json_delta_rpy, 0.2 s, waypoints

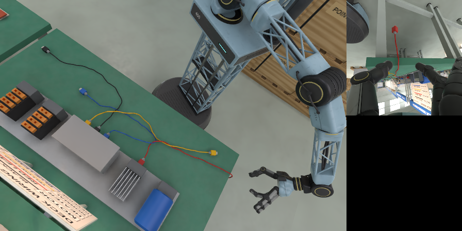R 214 744 884, 60 -42 -68, 69 70 17, 59, tips 0 -42 176, 30 124 157, 0 40 178, -30 125 157. Base. Camera 787 493 1825, -37 -25 -90, -84 50 21

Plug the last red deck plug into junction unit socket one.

{"arm": {"position": {"x": 0.6, "y": -0.9, "z": -14.4}, "thumb": {"thumb_x": 0.0, "thumb_y": -0.5, "thumb_z": 0.1}, "index": {"index_x": 0.0, "index_y": -0.5, "index_z": 0.7}, "middle": {"middle_x": 0.0, "middle_y": -0.3, "middle_z": 0.0}, "ring": {"ring_x": 0.0, "ring_y": -0.5, "ring_z": 0.2}}}
